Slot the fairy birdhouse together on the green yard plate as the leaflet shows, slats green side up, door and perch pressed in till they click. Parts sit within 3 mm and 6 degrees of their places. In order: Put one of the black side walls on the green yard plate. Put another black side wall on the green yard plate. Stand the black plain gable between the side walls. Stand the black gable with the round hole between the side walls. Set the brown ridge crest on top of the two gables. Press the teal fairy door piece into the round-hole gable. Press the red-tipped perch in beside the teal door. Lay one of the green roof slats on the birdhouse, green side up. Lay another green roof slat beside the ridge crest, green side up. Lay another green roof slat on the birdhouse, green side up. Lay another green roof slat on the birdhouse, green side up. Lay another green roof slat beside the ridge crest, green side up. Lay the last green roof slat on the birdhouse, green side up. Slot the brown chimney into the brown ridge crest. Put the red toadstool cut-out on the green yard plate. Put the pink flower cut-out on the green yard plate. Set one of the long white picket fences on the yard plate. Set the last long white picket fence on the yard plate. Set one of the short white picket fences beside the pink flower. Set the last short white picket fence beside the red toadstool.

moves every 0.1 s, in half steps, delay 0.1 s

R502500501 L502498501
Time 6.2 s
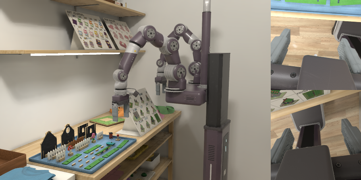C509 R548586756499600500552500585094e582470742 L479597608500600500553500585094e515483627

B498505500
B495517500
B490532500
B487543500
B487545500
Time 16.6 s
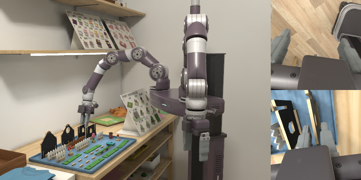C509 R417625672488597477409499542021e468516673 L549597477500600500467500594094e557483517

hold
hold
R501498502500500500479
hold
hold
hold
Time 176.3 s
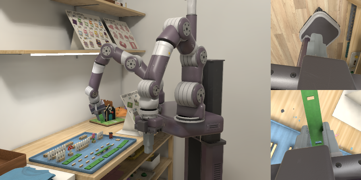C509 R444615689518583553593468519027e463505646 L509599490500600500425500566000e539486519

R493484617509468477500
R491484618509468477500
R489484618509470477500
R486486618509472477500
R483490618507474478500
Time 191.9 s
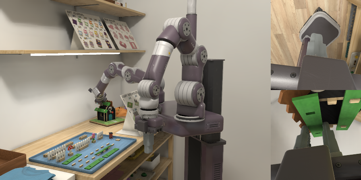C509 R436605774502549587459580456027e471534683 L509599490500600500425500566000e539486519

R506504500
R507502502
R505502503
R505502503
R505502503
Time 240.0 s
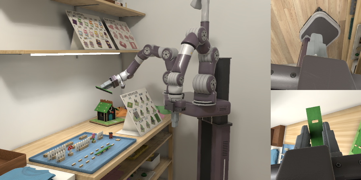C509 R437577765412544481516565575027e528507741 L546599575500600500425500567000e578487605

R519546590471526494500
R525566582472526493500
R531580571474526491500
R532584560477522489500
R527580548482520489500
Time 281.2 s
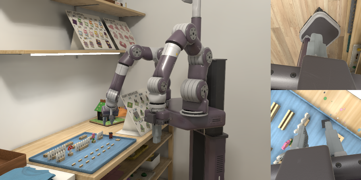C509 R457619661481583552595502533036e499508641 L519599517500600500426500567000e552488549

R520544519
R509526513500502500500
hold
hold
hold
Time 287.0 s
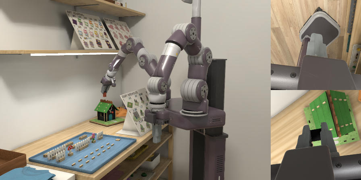C509 R440583765462583542574500567021e499496697 L519599518500600500426500567000e552488549

R511532566503488503500
R496538541
R487530522
R490514507503500500500
R496502498
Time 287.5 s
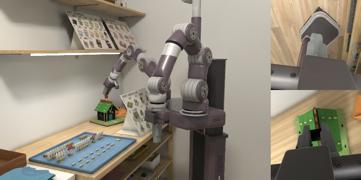C509 R441590781458582539568500573021e499507708 L519599518500600500426500567000e552488549

hold
hold
hold
hold
R502498496
hold
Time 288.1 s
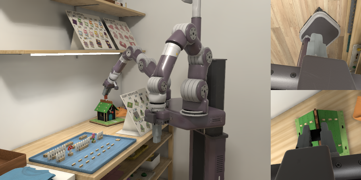C509 R440590781458581540568500573021e499508708 L519599518500600500426500567000e552488549

hold
hold
R503498500499500501500
R503502500500502503500
R503506500500502503500
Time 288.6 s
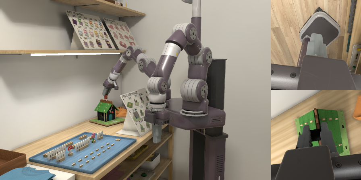C509 R440591781457581540568500573021e499508708 L519599518500600500426500567000e552488549

R501508499
R501508499
R501510499
R501510499
R503508497
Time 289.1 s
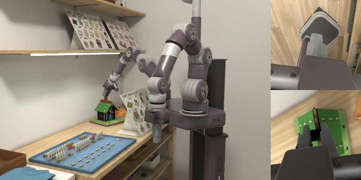C509 R440593781457581540569501572021e499509709 L519599518500600500426500567000e552488549

R503506497
R501504499
R501504499
R500504497
R500506497
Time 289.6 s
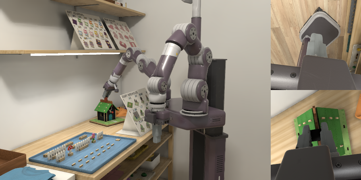C509 R440595781457581540569501572021e498510709 L519599518500600500426500567000e552488549

R501508499
hold
hold
hold
R500494497
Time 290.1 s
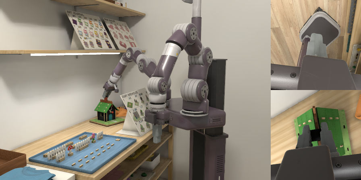C509 R440595781456580540569501572021e498511710 L519599518500600500426500567000e552488549

R500478497500500500500
R500468500
R501468499
R503480497
hold
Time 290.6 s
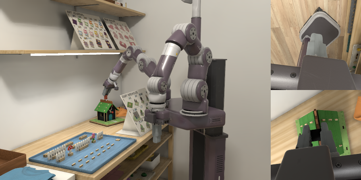C509 R440590781456580540569501572021e499508708 L519599518500600500426500567000e552488549

R501498499
hold
R501498499
R503506497
R503514497499498499500
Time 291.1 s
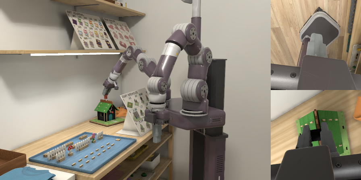C509 R440590781456580540569501572021e499508708 L519599518500600500426500567000e552488549

R503516497
R501512499500500500500
R501508499
R501506499
R501506499
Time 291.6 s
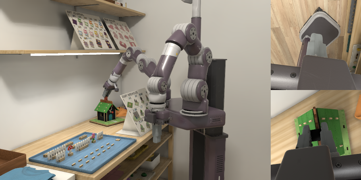C509 R440594781457581540569501573021e498510709 L519599518500600500426500567000e552488549

R501506499
R501504499
R501504499
R501506499
R501508499
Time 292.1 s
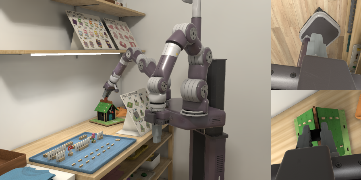C509 R440595781456580540569501573021e498510710 L519599518500600500426500567000e552488549

hold
hold
R501494499
R501478499500500500500
R500468500
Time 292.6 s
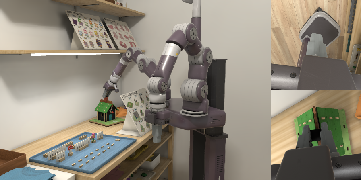C509 R440595781457581540569501573021e498510710 L519599518500600500426500567000e552488549

R502470496
R502480496
hold
hold
hold
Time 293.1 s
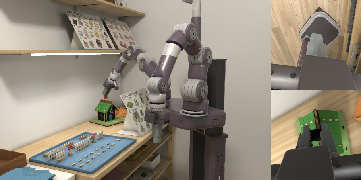C509 R440590781456580540569501573021e499508708 L519599518500600500426500567000e552488549

R501500499499498501500
R503502497498498504500
R504506499
R501508499
R501510499
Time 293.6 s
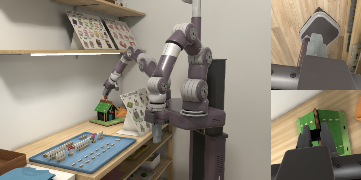C509 R440591781455580539568503573021e500508709 L519599518500600500426500567000e552488549

R501510499
R501508499
R500508497
R500506497
R501504499
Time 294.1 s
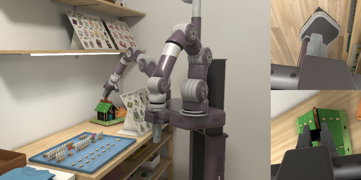C509 R440595781455580539568503573021e499510710 L519599518500600500426500567000e552488549

R501504499
R501504499
R503506497
R503508497
hold
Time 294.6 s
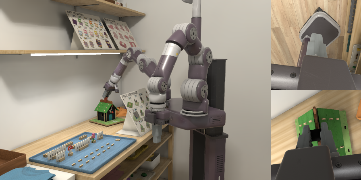C509 R440595781454580540568503573021e499510710 L519599518500600500426500567000e552488549

hold
R501492499
R501478499500500500500
R500468500
R503468497
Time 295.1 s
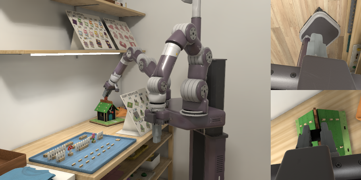C509 R440593781454580540568503573021e499509709 L519599518500600500426500567000e552488549

hold
R503492497
hold
hold
R502506496499500499500
